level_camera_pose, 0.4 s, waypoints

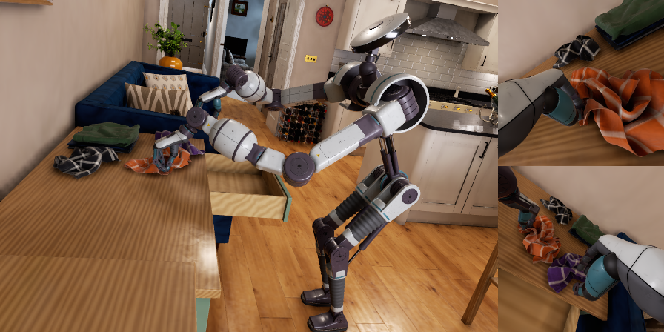R -135 447 1719, -1 100 -1, -99 -2 -17, 32, tips 22 32 153, 30 84 154, 6 84 154. L -260 594 1424, 1 100 1, 96 -1 29, 0, tips 19 -50 153, 30 -60 154, 7 -61 153. Base. Camera 1436, 5 35 93, 99 -15 0
R466612680499600499401498483032t500500500i500500500m500500500 L435648606501600501596499529000t500500500i500500500m500500500 B500500500

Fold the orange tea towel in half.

Rt500501500 L440641602501600501598499519000t507463482i499524488m500508496
